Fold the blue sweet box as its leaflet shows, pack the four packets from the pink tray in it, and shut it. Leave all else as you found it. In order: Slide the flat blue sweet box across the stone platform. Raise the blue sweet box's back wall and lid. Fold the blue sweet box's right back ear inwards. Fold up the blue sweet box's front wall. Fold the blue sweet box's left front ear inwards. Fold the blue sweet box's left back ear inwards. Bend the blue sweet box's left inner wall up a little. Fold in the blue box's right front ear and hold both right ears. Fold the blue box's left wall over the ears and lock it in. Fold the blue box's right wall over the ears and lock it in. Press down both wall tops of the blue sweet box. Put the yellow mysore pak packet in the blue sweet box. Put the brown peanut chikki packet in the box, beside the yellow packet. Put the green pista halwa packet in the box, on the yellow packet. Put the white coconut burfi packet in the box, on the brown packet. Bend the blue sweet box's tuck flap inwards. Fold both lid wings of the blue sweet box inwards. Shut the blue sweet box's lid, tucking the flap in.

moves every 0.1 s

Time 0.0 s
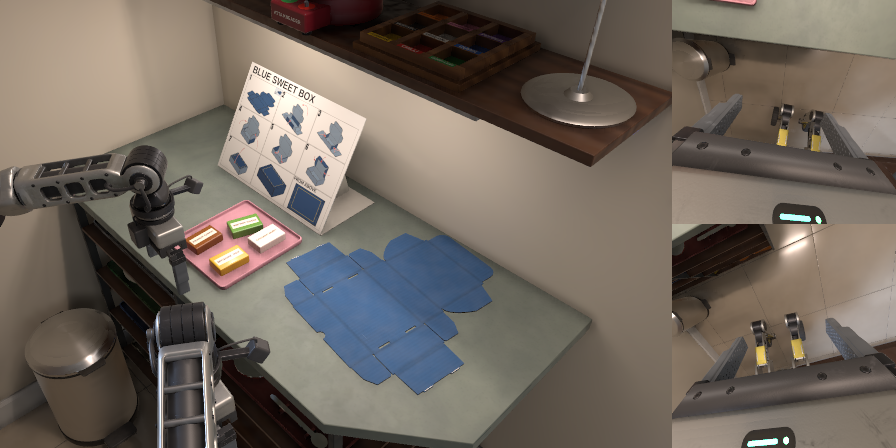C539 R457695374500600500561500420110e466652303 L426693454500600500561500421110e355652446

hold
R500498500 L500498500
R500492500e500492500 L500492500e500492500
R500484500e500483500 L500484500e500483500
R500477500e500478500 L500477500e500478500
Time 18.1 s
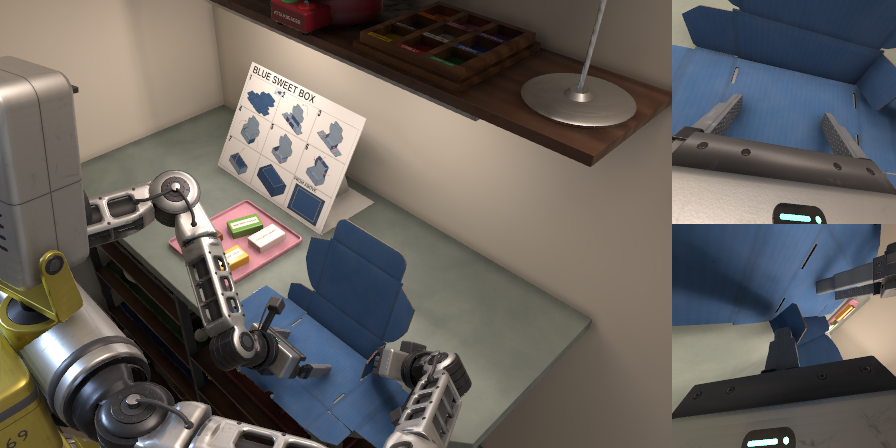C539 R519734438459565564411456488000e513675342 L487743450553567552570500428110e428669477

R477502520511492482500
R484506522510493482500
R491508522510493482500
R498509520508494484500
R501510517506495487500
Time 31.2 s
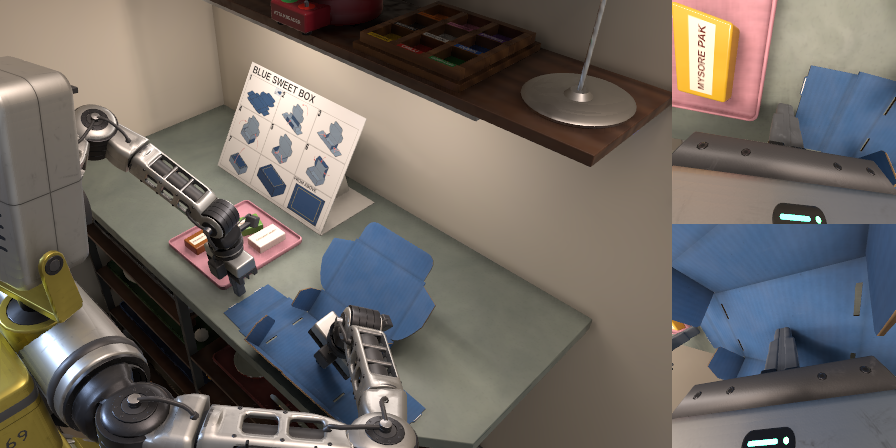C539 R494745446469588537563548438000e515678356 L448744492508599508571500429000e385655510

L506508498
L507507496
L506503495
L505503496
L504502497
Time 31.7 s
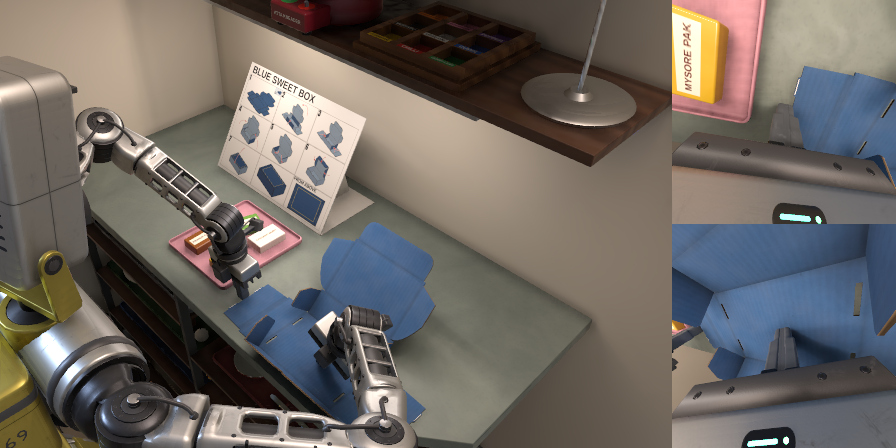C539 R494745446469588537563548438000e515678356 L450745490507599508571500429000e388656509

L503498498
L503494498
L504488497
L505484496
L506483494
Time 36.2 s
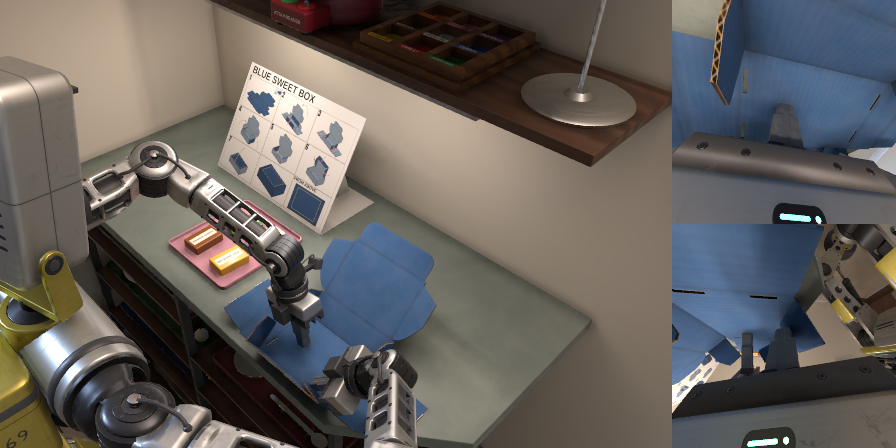C539 R490739427442569542454514413000e511676337 L485745457515598490569482430000e417664492

R499502500497503501500
R511493501495508499500
R523484501491514497500
R532480493489512493500
R534481488487505488540
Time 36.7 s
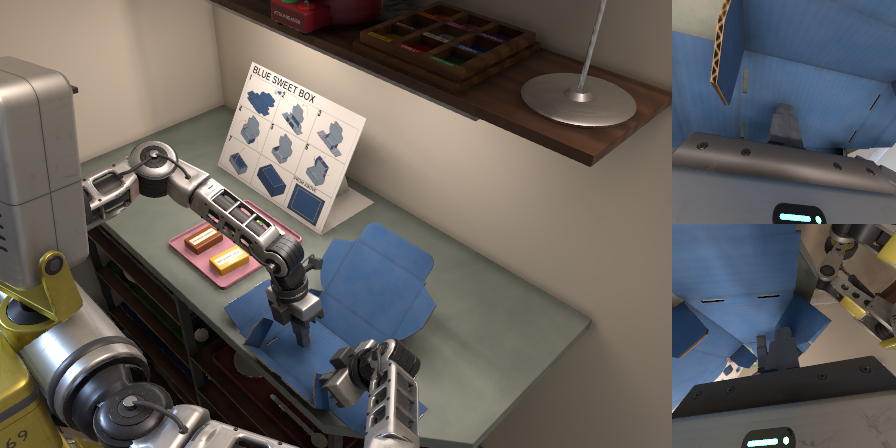C539 R497733426452577541441506420000e511672335 L485745457515598490569482430000e417664492

R528484497481505482540
R520487510476508478540e509471535
R516488518474511476540
R515489518476511476540
R509493512485507484529
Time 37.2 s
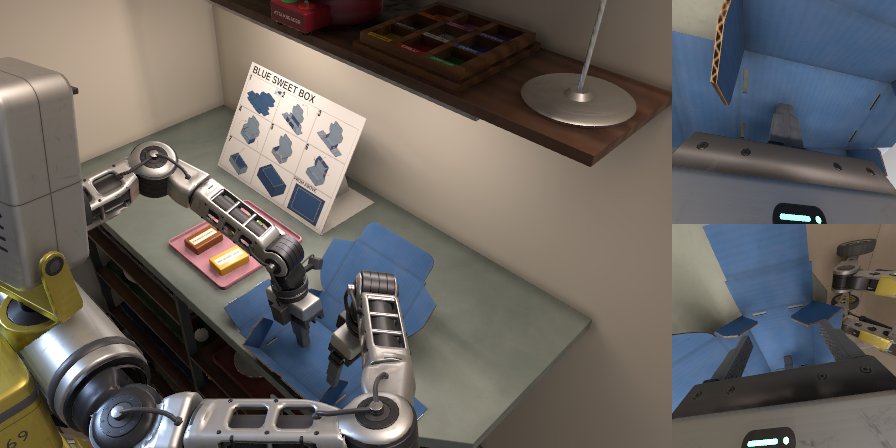C539 R508726430490599510430500428094e514658354 L485745457515598490569482430000e417664492

hold
R502500500
hold
hold
hold
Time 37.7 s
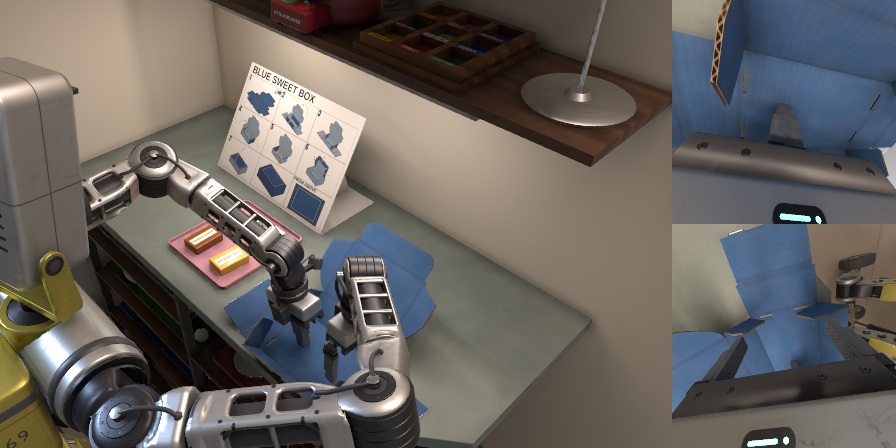C539 R509725431496600505429500430110e514657357 L485745457515598490569482430000e417664492

R503509500
R506516500500499500500
R504516499
R499512498499499501482
R498513497
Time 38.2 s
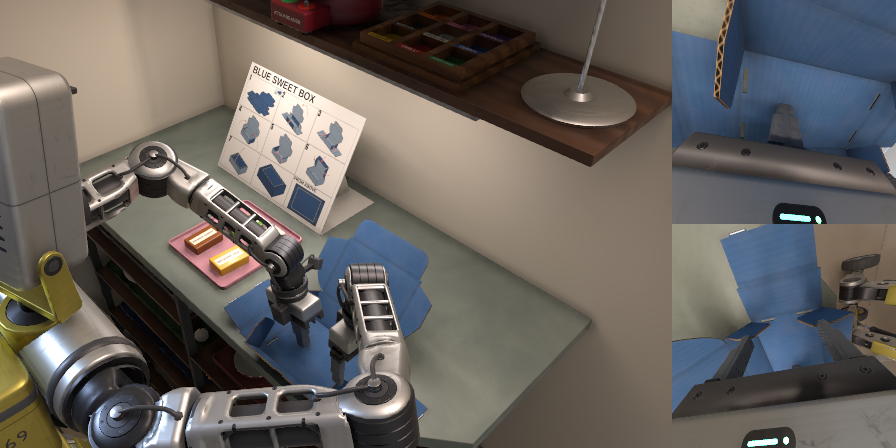C539 R510728431497600506430502429090e514658357 L485745457515598490569482430000e417664492

R499512499499499502482
R499514499
R500512500499500501483
R500515500
R500514500499500501482
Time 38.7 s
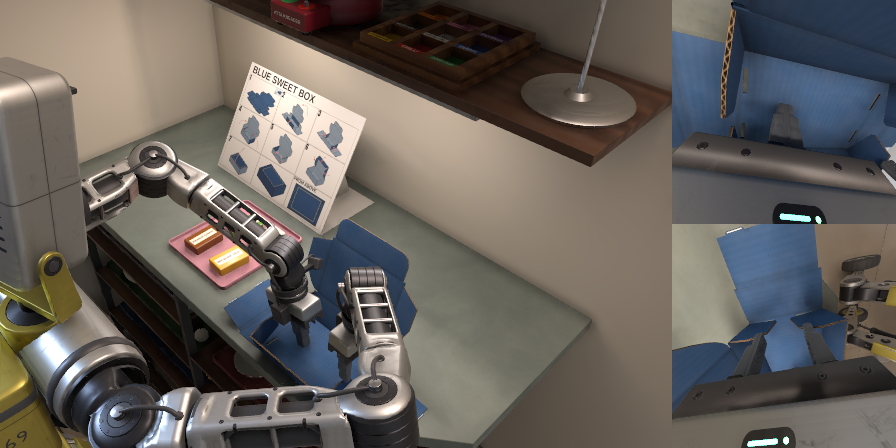C539 R510731430496600505430501429039e514659357 L485745457515598490569482430000e417664492

R500517500
R500515500499500501483
R500515500
R500508500500500501500
hold
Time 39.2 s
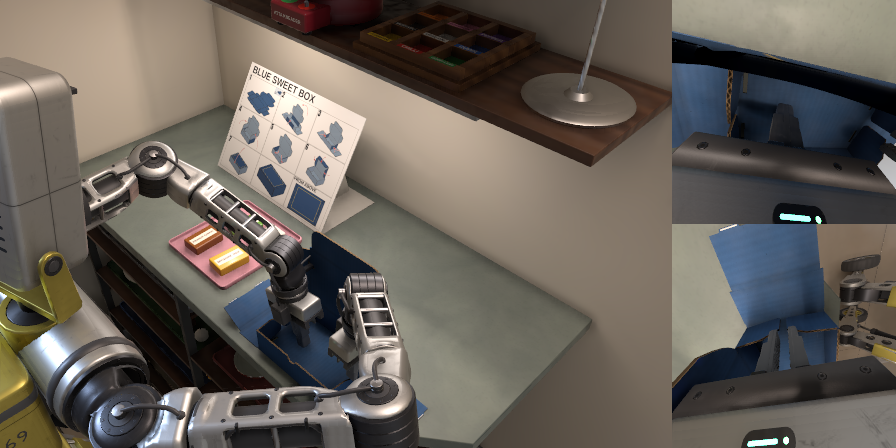C539 R510734430496600505430501429013e514661358 L485745457515598490569482430000e417664492

hold
hold
L493483507501500499500
L485459515503499498500
L474452527503498497500
L463465535503499498500e454469526
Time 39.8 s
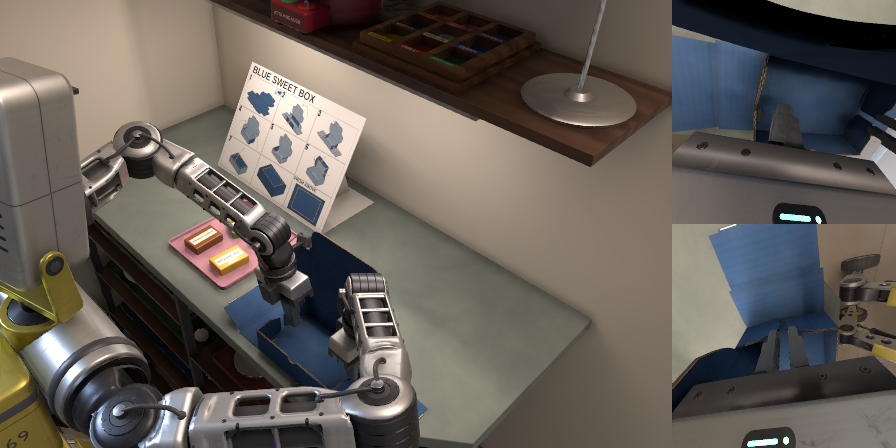C539 R510734430495600505430501429013e514661358 L479732463518598493570482430000e408654497

L455481543503499498500e446478528
L451494546503499497500e441489527
L451508547503499497500e441500524
L455520544503499498500
L469538531503498498500
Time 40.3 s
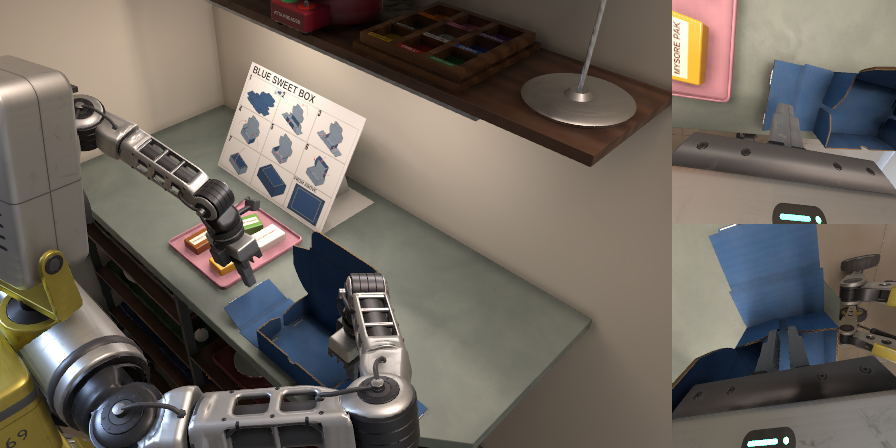C539 R510734430495600505430500429013e514660358 L454730486524597499570482431000e379650510

L483550516502498498500
L497536502
L506510495501500500500
L509492493502500501500
L508485493503500503500
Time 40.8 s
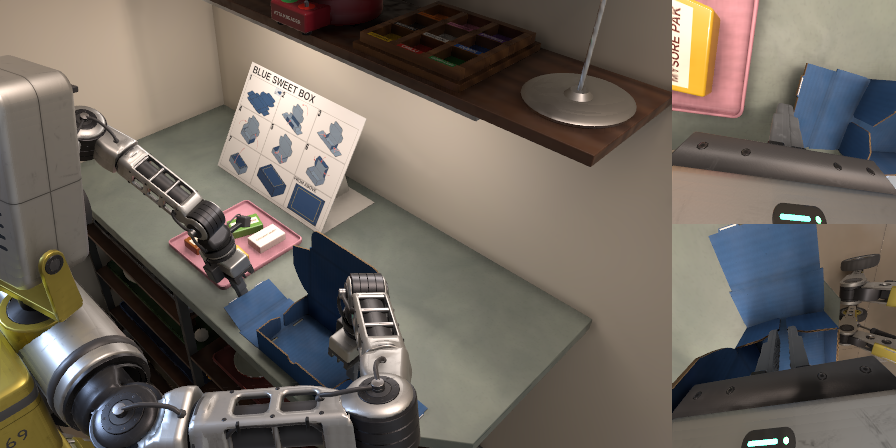C539 R510734430495600505430500429013e514660358 L451742488525597502571483431000e379656512

L508481493505500505500
L509479492506500506500e522480488
L509477492507500507500
L508477493506500507516
L510477491504500504500
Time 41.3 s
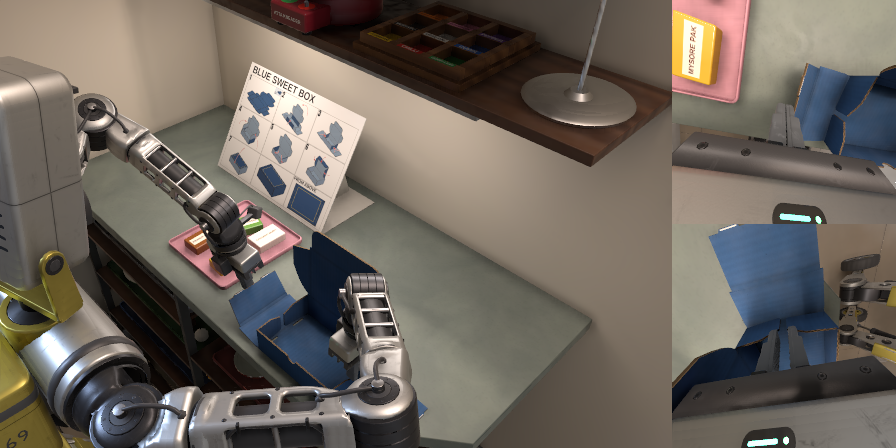C539 R510734430495600505430500429013e514661358 L455731484514598513572498430014e389647506

L513479489501500501519
L515481487
L516484486500500500516
L517488485
L518493484500500500517
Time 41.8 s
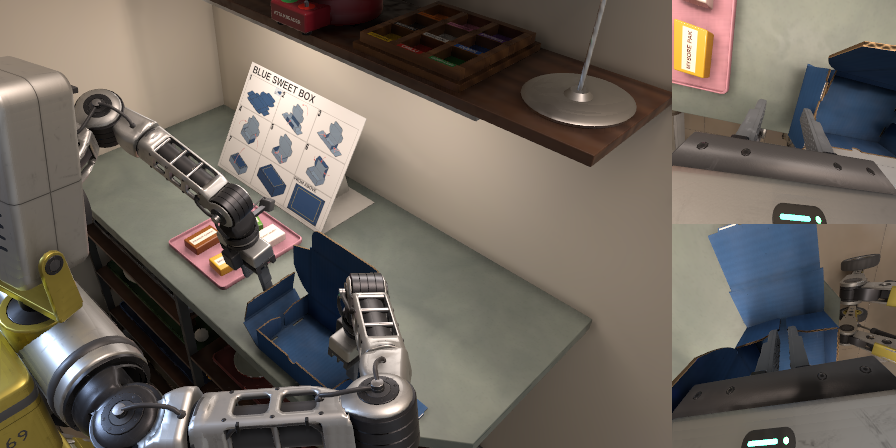C539 R510734431495600505430501429013e514661358 L462721477513598514571500430049e396642501

L519499484500500499500
L520504485502500498500
L521509487505500495500
L522514490507499493500e521499484
L519520497511499490500
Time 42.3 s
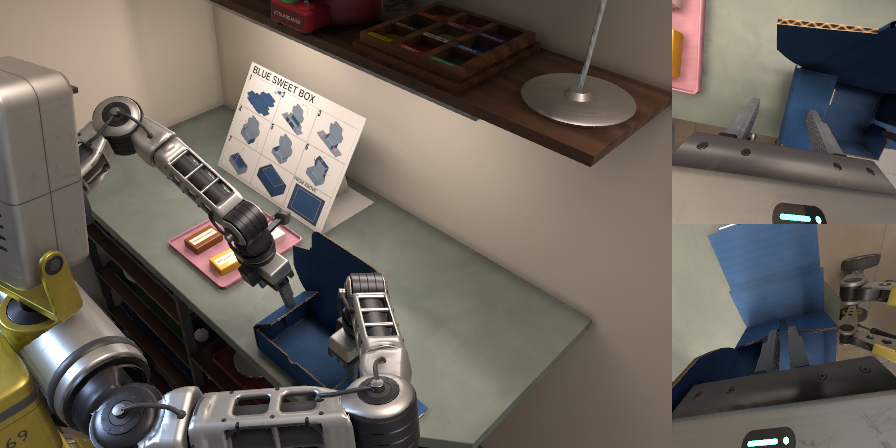C539 R510734431495600505430501429013e514660358 L473723469519596520572500430066e406643494

L517523503514500487500
L514526508516500484500
L513527510517500484500
L511529511517500484500
L510527510515500486460
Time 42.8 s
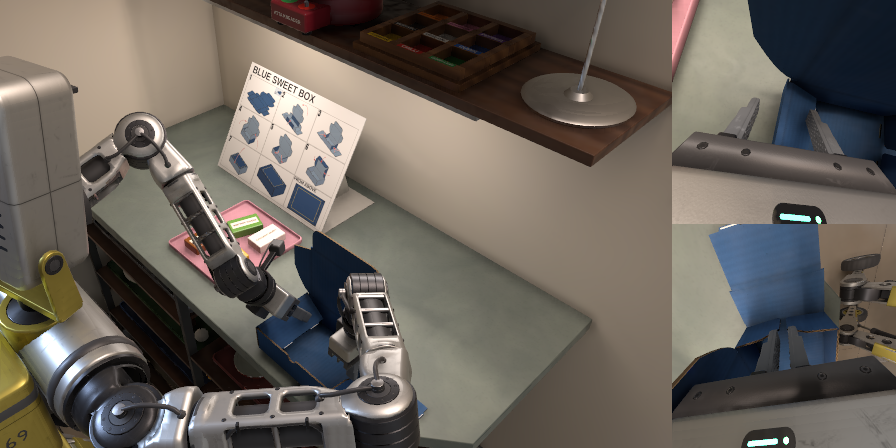C539 R510734431495600505430501429013e514660358 L480736472544578545571500430066e417647487

R500503500 L505518506509500491460
R500498499 L502507503503500497460
R500498499 L500500503501499500481
L500500502500499500490
L500500501501499501490
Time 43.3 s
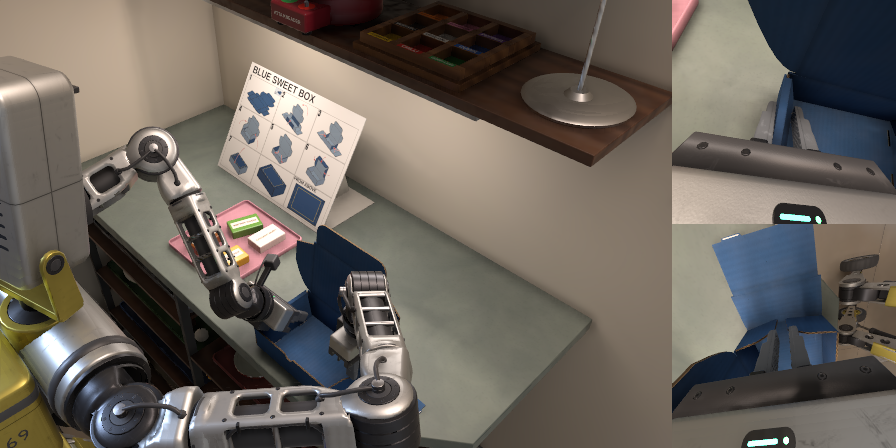C539 R510733430495600505430500429015e514660358 L482740474550571550571499430022e420651485

L500502501501499501490
L500506500501500501491
L500511500500500501492
L500516500
L501518499
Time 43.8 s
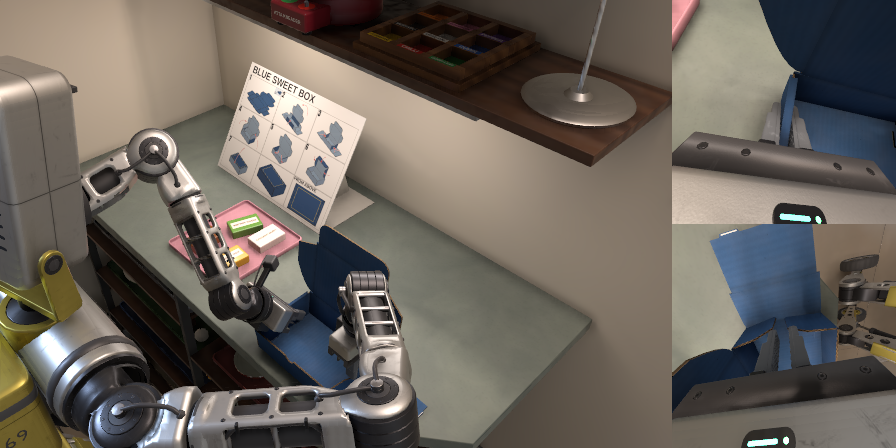C539 R510733430495600505430500429015e514660358 L481741474551570551571499430011e420652485

L501518499
L501517499500500501497
hold
hold
L501508499
L501502499500500500495
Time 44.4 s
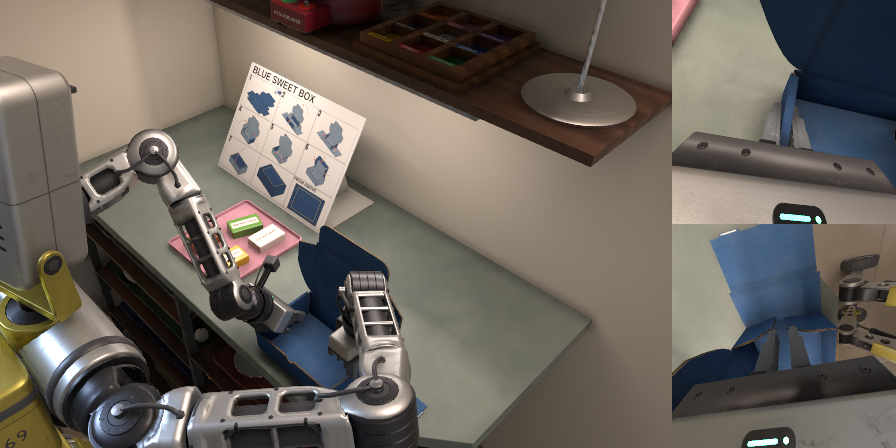C539 R510733430495600505430500429015e514660358 L481741474549571550571500430010e420652485

L501500500
L502500499501500500500
hold
L501500500
hold
hold
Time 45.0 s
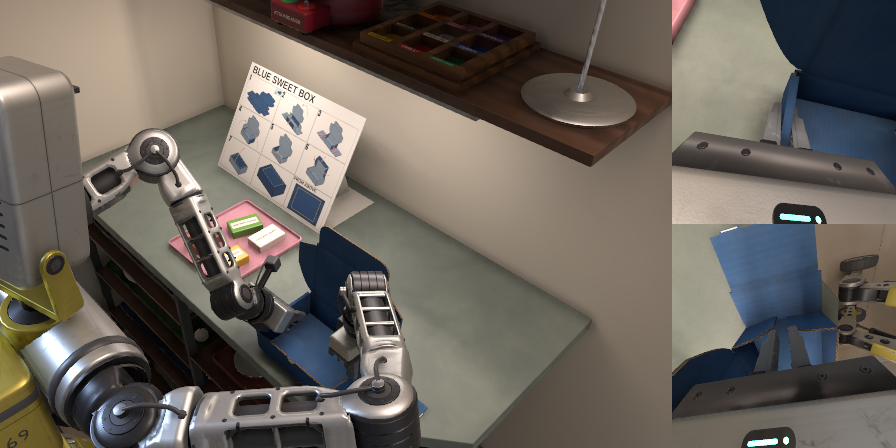C539 R510733430495600505430500429015e514660358 L481741474550571550571500430009e420652485

hold
L500500501501499500507
hold
L500502501
L501504501501499499500
L501508501
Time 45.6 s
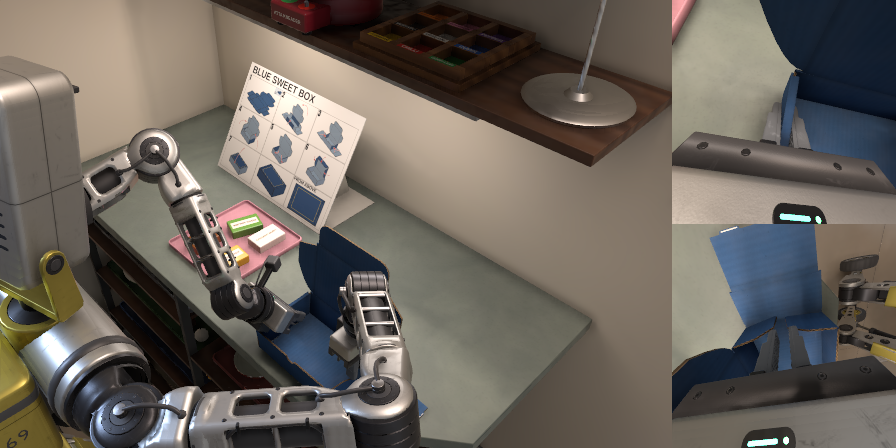C539 R510733430495600505430500429015e514660358 L481741473549572550571500430009e420652485

L501513501
L500515501
L500515501
hold
hold
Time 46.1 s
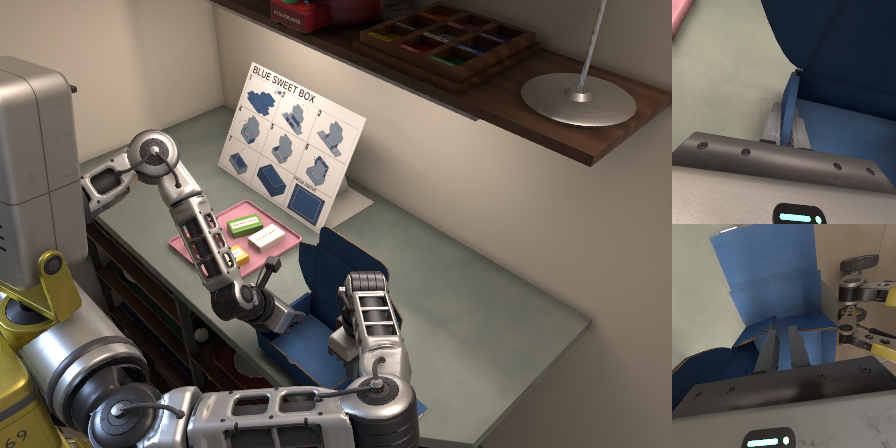C539 R510733430495600505430500429015e514660358 L481742473549572550571500430010e420653485

R503499499500500500485
R514487486
R526475473500496500500
R529480471500481498500
R526494476500465496500e496498478
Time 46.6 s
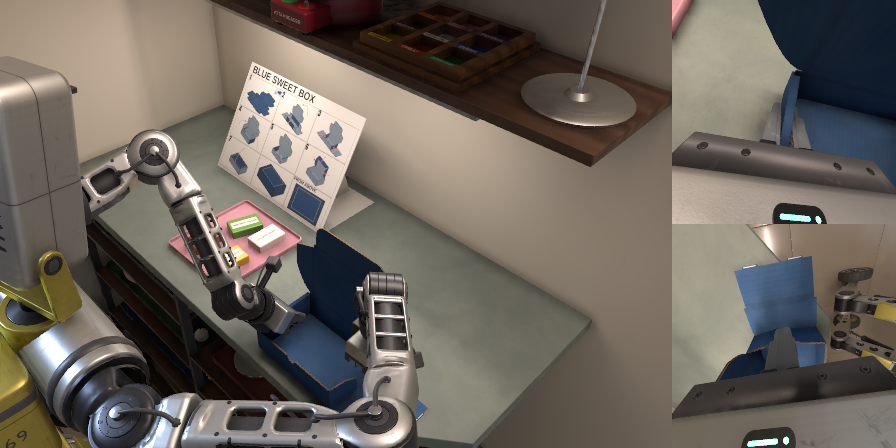C539 R518725421496600505438502421000e513659348 L481742473549572549571500430010e420653485

R522506480499456495500
R521510482499454494500
R520515483499455494500
R520517485500455494500
R519519486500454495500
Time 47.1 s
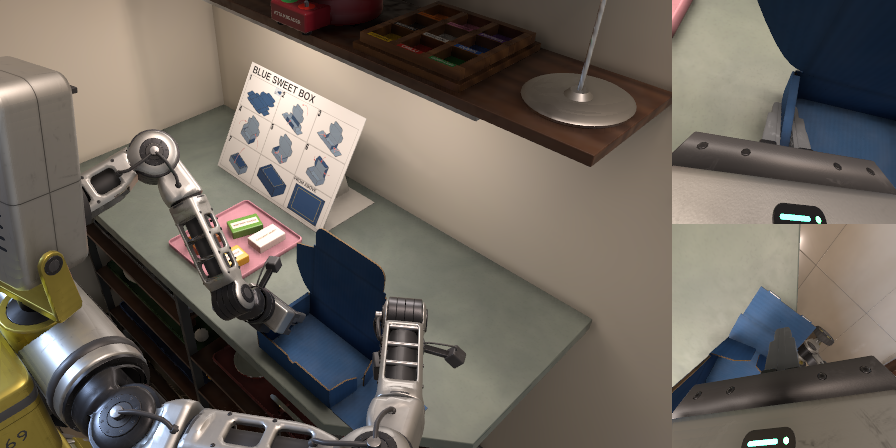C539 R529731411503600504515503401000e512662340 L481742473548572549571500430010e420653485

R518521487500455495500
R515529489500461495500e498507492
R511534492500468496500
R506524496500481498500
R502510499500493499500
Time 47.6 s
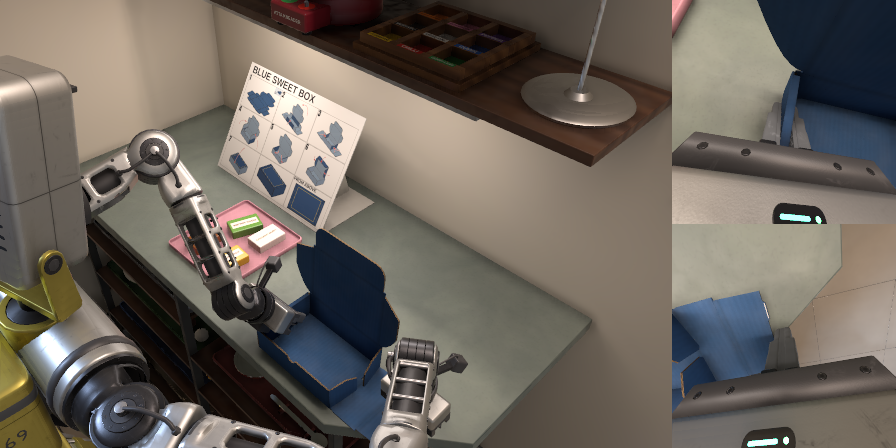C539 R535744406507599508570500429000e511667337 L481742473548572549571500430010e420653485

R501501501
hold
hold
hold
R500505502
R498508504
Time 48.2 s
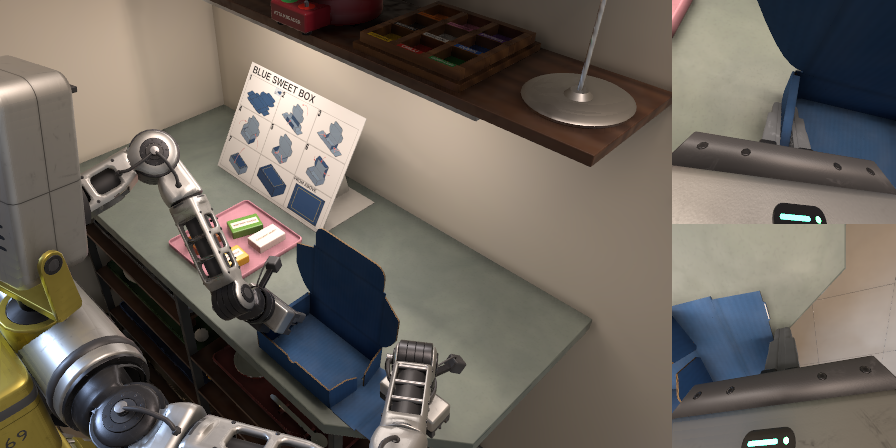C539 R535745406508599508571500429000e511667337 L481742473548572549571500430010e420653485

R496507505
R495503506
hold
R498502504
R498498503
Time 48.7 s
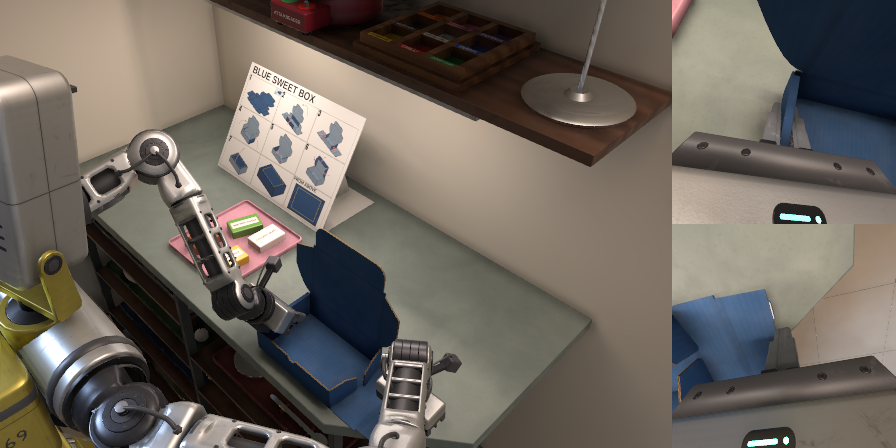C539 R533745407508599507571499429000e512667338 L481742473548572549571500430010e420653485

R498494503
R498488504
R497485505
R495483507
R493483509
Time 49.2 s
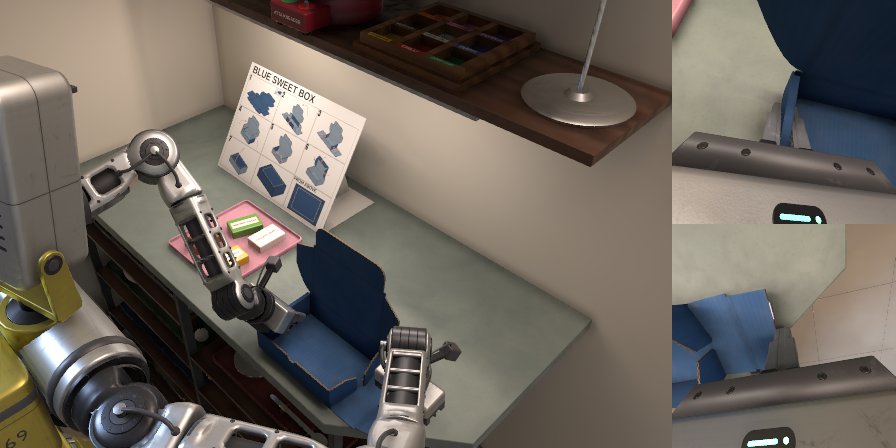C539 R532738408508599507570499429000e511665337 L481742473548572549571500430010e420653485

R490484511
R488485514
R486487515
R488490514
R498501503
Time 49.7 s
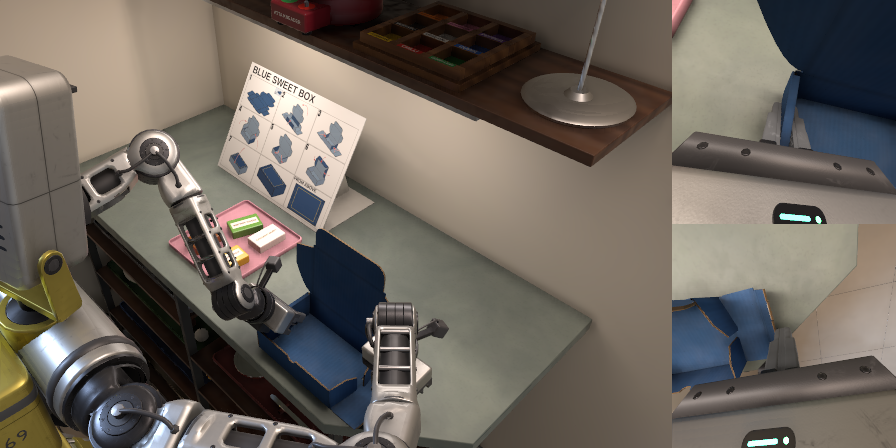C539 R527731414508599507571500429000e512663340 L481742473548572549571500430010e420653485

R509512492
R516520486
R516522486
R512523489e499503497
R508522493e500504499
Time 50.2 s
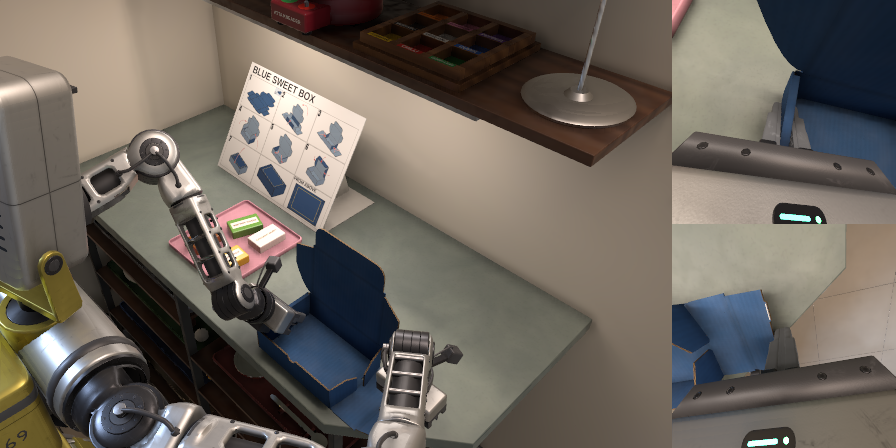C539 R533741407508599508571500429000e511666337 L481742473548572549571500430010e420653485

R505514497e500503500
hold
hold
R501501501
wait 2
R497501505510500504500
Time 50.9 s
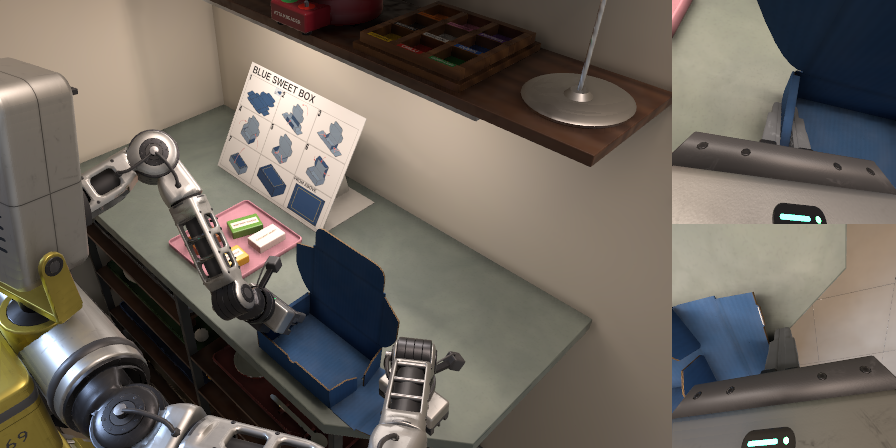C539 R534743407508599508571500429000e511666337 L481742473548572549571500430010e420653485

R493499509518501506500
R493493508513501504500
R494486509503500499500
R493482510496500496500
R493480510494500494500
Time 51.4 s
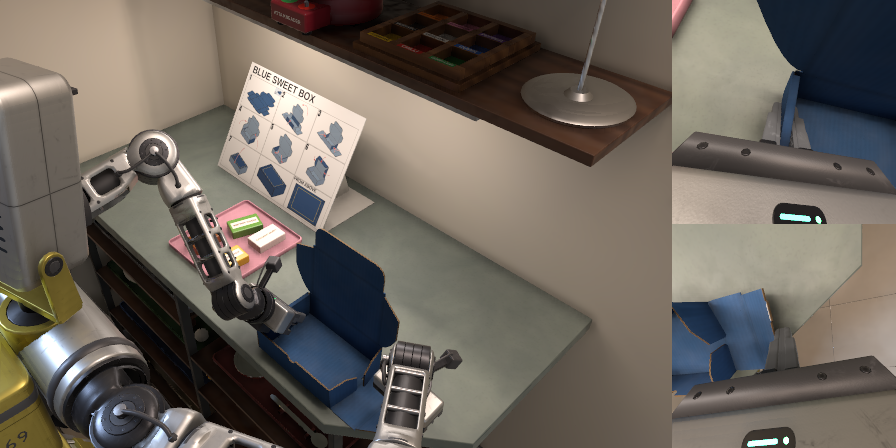C539 R530738410505597522570512430000e509667331 L481742473548572549571500430010e420653485

R494478509493500493500
R494477508493500494516
R492478510496500496500
R489480513498500499528
R487482515
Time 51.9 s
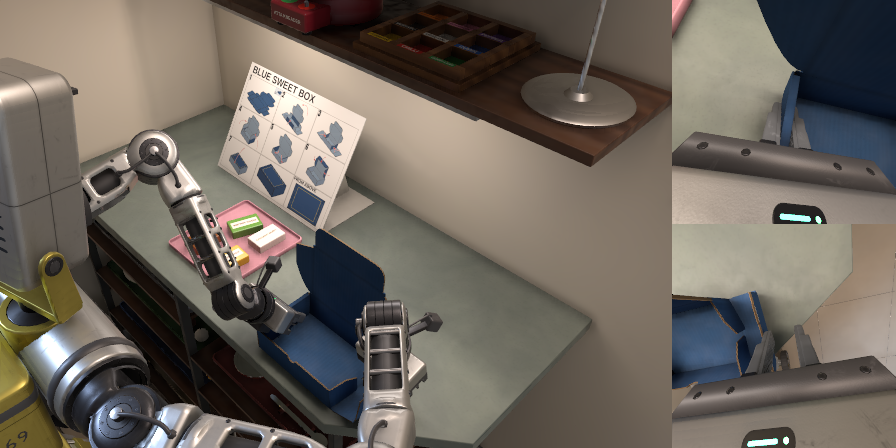C539 R526726415514598513571500429032e511662337 L481742473548572549571500430010e420653485

R486484516500500500517
R486488517e502488512
R485493518500499500517e503490515
R485499519501500500500e503494517
R485506519502500499500
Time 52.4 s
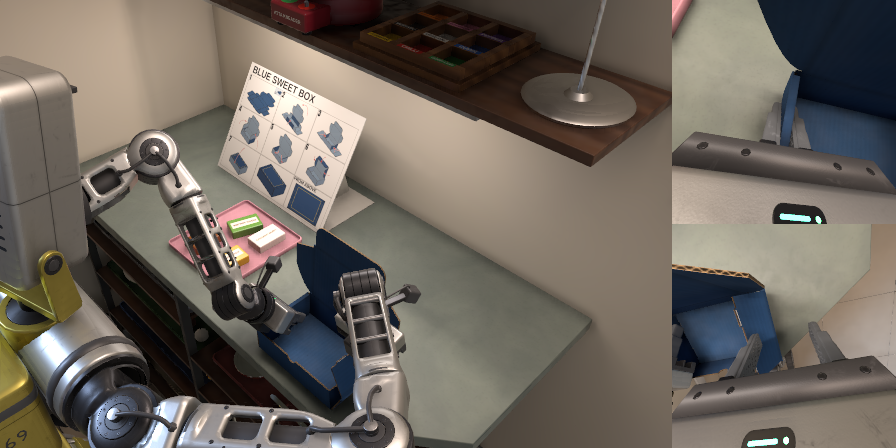C539 R517720424514598514571500429066e512657345 L481742473548572549571500430010e420653485

R488511520504500496500
R491515521507500493500
R497520519511500489500
R503524517514500486500
R509526514515501484500
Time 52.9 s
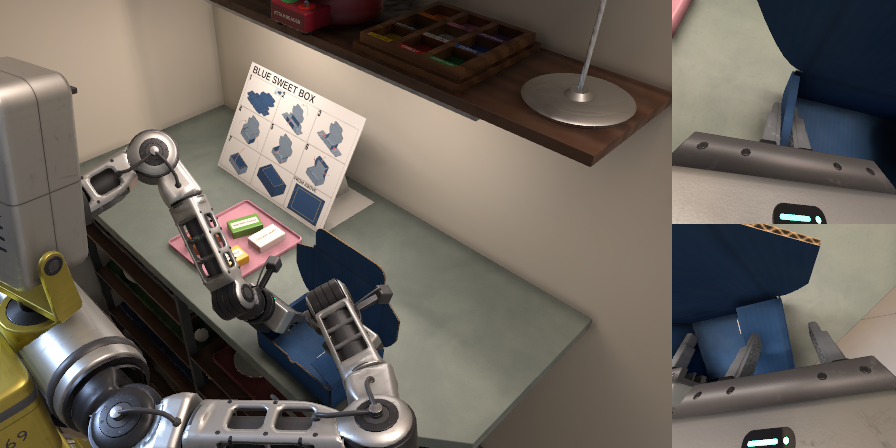C539 R513728434529591529571500430066e514660350 L481742473548572549571500430010e420653485

R511527513516501484500
R512528512516500484500
R511527510515500485460
R507519505509500491460
R504508502503500496460
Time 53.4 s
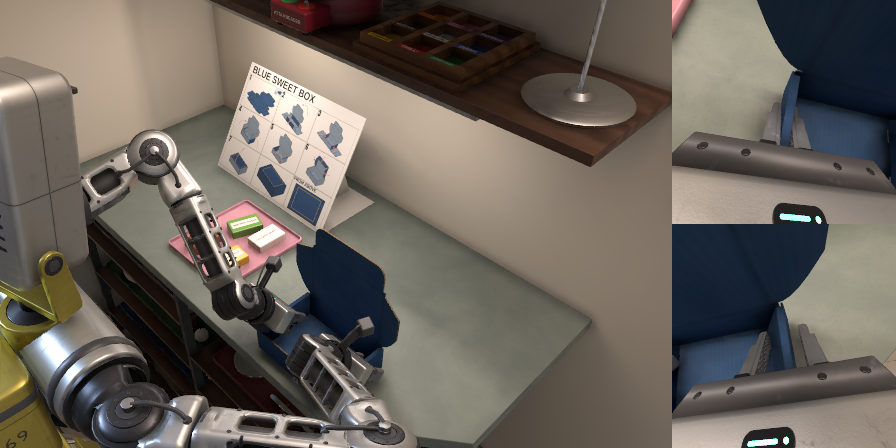C539 R516740439548571551571501430028e514672350 L481742473548572549571500430010e420653485

R506502499500501498472
hold
hold
hold
hold
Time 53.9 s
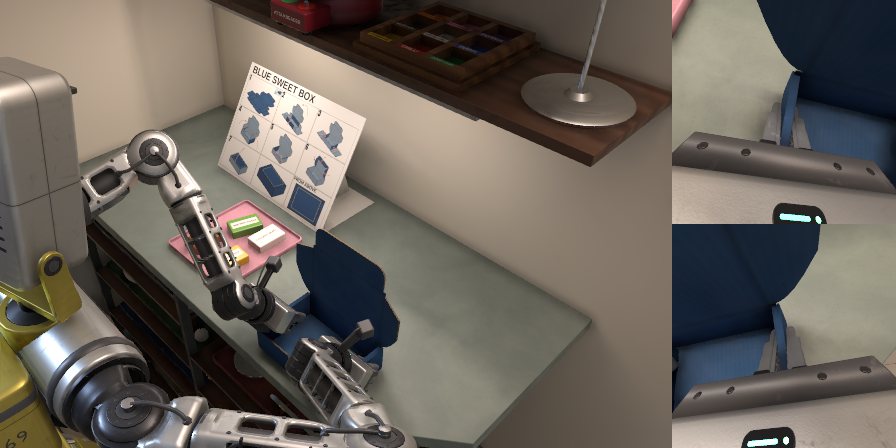C539 R517739438550570551570501429009e514672349 L481742473548572549572500430010e420653485

hold
hold
R501505502499500500507
R501509502
R501513502
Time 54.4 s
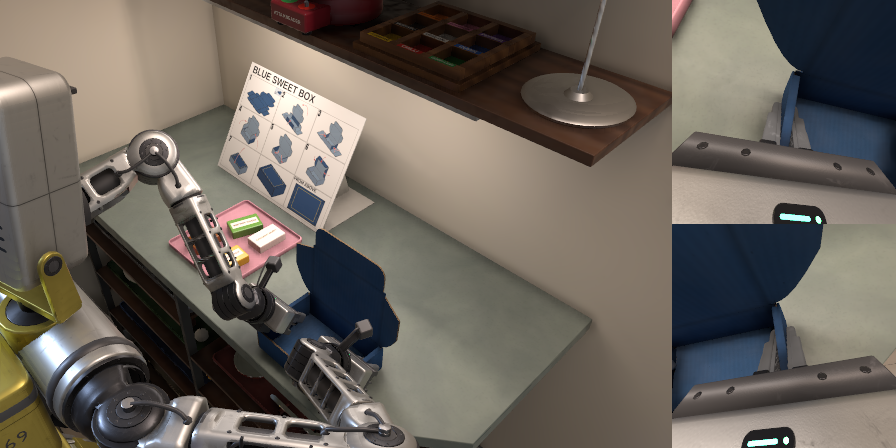C539 R518740439551570550570499429009e514673350 L481742473548572549572500430010e420653485

R501517502
R501520501
R501518501
hold
hold
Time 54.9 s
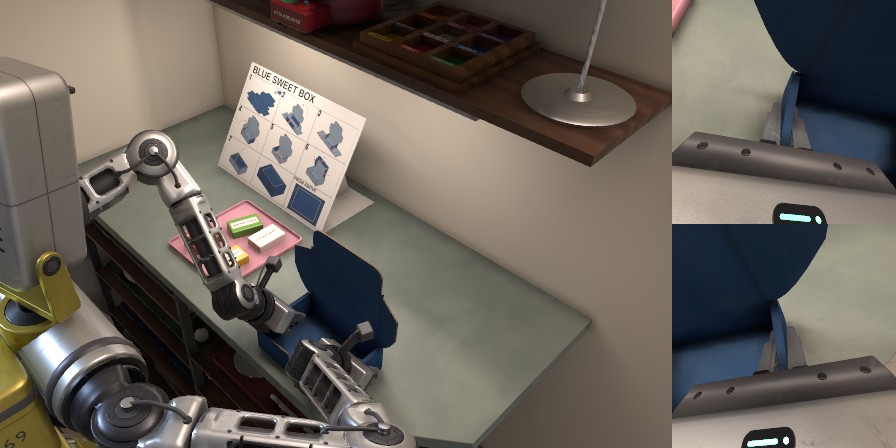C539 R517742439550571549570499429009e514673351 L481742473548572549572500430010e420653485

R502515502501499500514 L502513502502501498514
R502513501499499501500 L504511503501501500500
R501500499493500507500 L502499502496500506500e493500509
R499484496486501513500 L499483500489500512500
R496471494483501516500e500474504 L495472495483500517500e480483515
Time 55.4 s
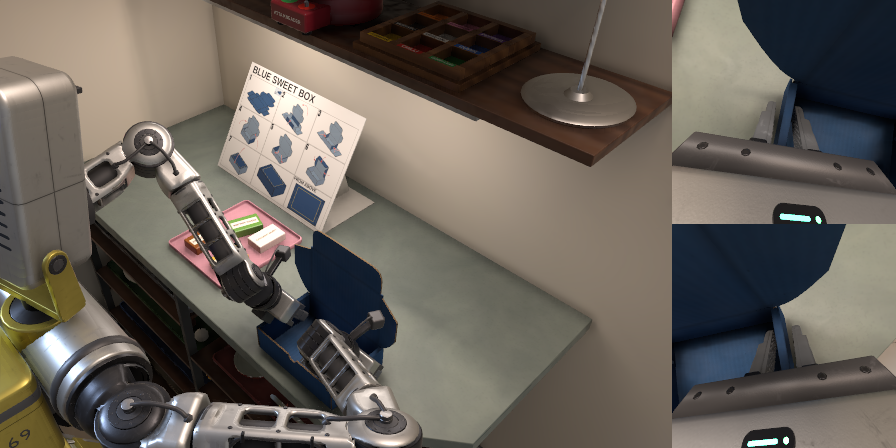C539 R517738438539584538570500429023e515668352 L481738473538584539571500430024e416651489

R489471489480500520500e499478507 L489471488480500520500e483488513
R486478486477500523500e500483512 L487478485478500522500
R483481486477500524500e500486517 L486482484477500522500
R481488492484499517500e500491517 L491489482483501516500
R482497502 L501498482492501507500
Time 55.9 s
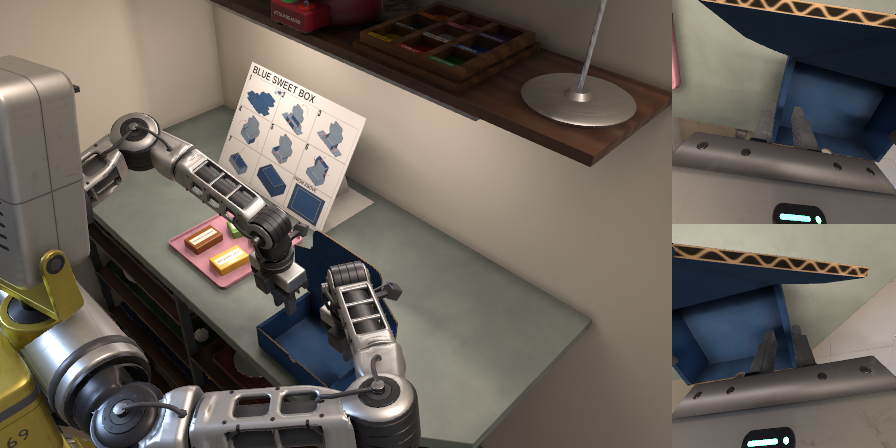C539 R509728432506600506571500430023e514660358 L476728465506600506571500429024e411650494

R488506504 L504507487
R495512502 L502513495
R500513501 L501514500
R501514500 L500514501
R501515500 L500515501
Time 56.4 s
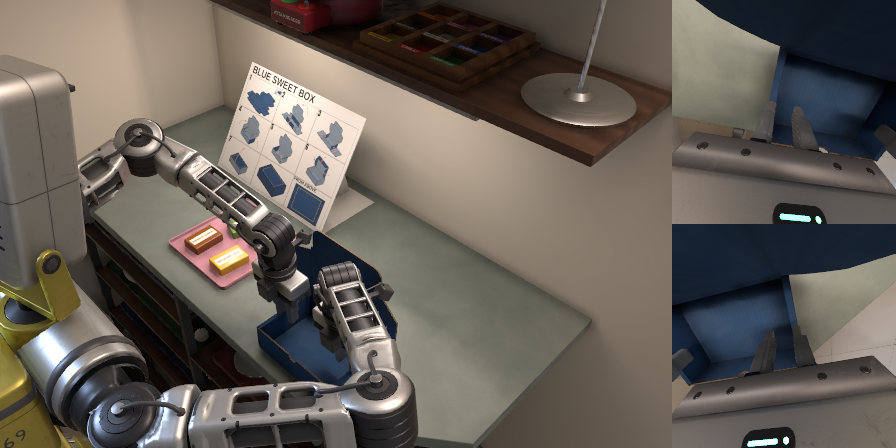C539 R506730433507600507571499429024e515661360 L477730463507600506571500429024e414652492

hold
hold
hold
R506489494502505504516 L492492510500500500500
R511466487504511508500 L482471519501501499540
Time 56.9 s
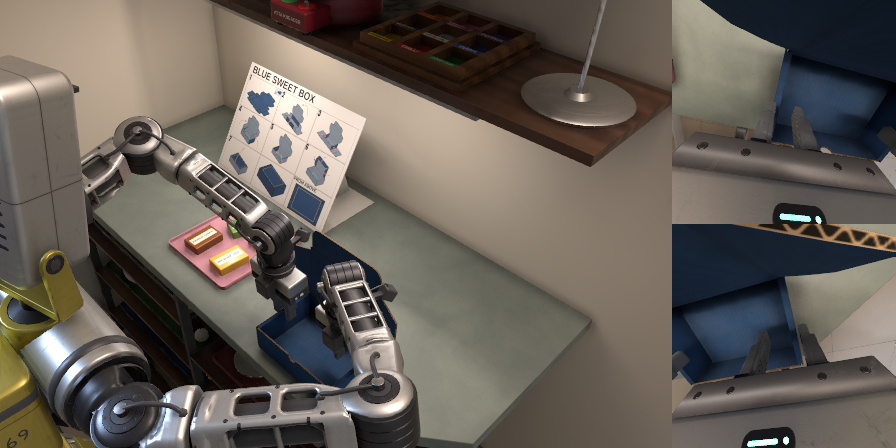C539 R508727432504600506567502426040e514660359 L475728465505600507571501429024e413651493

R520454478507520512500 L473458530502502496540
R525461470508526516500 L465461536502502496539e450475524
R531477467507530519500 L463473543503502497500e446482523
R533486467506530521500 L462481546503502497500e444490521
R532487467504530522500 L460487548503502497500e442498520
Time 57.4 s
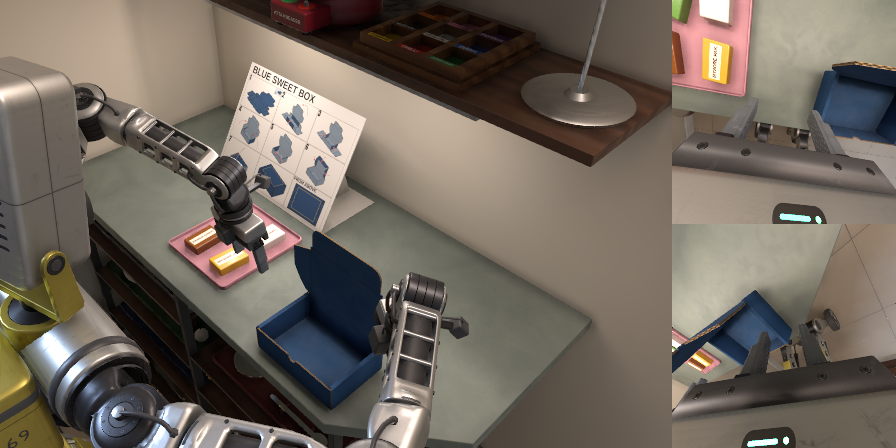C539 R522712416479595523520527406040e511662337 L456712486513599511568499427070e387641504

R530486469502527521500 L460493550503502497500e441505517
R519491480501517514500 L461502550504502497500e443510513
L464511549504502497500e448515509
L473526544503502497500e463520507
L483537536502501498500
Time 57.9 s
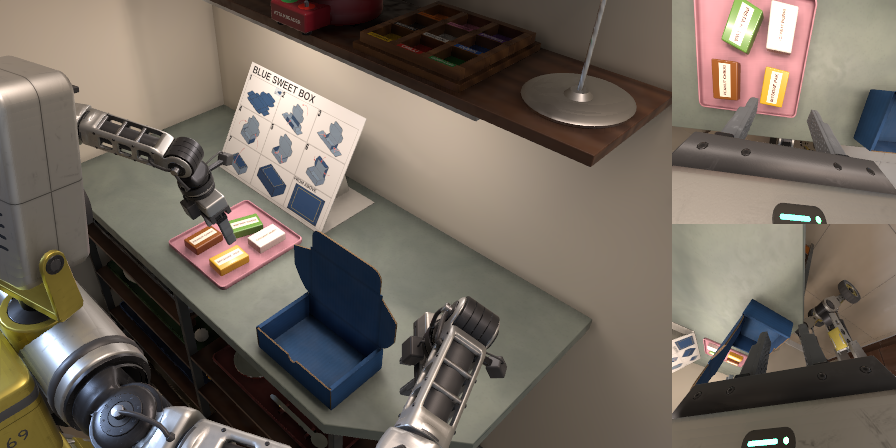C539 R529708409469590530495530405040e509663331 L438718511520597516565499424070e359647511

L492528521
hold
R500500500 L500500500501500500500
hold
R500500500
hold
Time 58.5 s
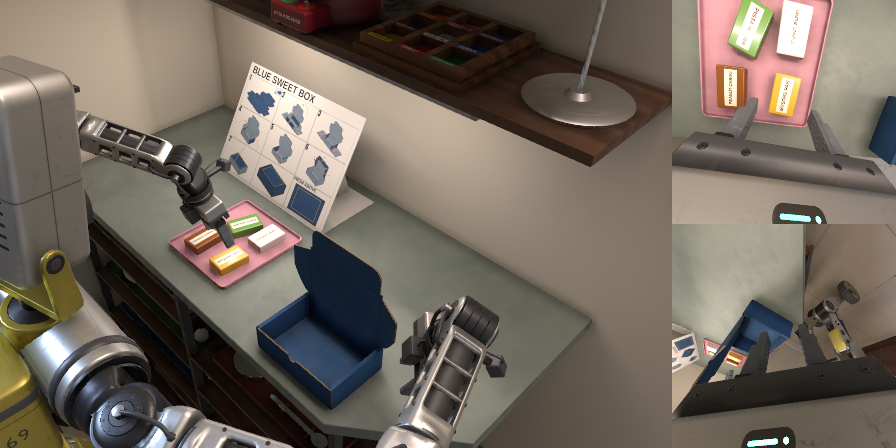C539 R529708409469591529495529405040e509663331 L437723514520597517565500424070e357651512

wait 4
R500500499
hold
hold
hold
L502516500
L504531500
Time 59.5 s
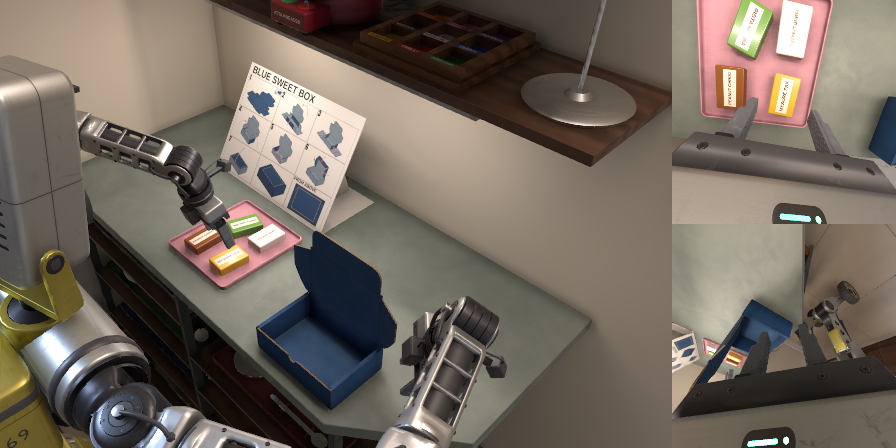C539 R529708409470591529495529405040e509663331 L437725514520596517565500424070e357652512

L505539502
L506537504
L505531504
L503524503e511508501
L502514501
